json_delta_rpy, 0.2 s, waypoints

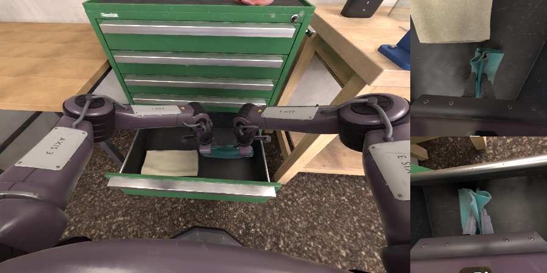R 569 -138 446, 22 -17 -96, -98 -5 -21, 9. L 560 30 445, 21 -14 -97, 98 5 21, 10. Base. Head 6 52. Camera 131 7 1094, 61 6 -79, 10 -100 0

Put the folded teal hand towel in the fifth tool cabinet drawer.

{"right": {"position": {"x": -39.0, "y": -2.5, "z": -27.0}, "rotation": {"roll": -0.3, "pitch": 0.1, "yaw": -0.5}, "grip": 0.04}, "left": {"position": {"x": -39.5, "y": -1.8, "z": -26.7}, "rotation": {"roll": -0.2, "pitch": -0.2, "yaw": 0.0}, "grip": 0.06}, "base": {"forward": 0.0, "left": -0.5, "turn_left": 0.0}, "head": {"pan": 0.1, "tilt": 0.0}}
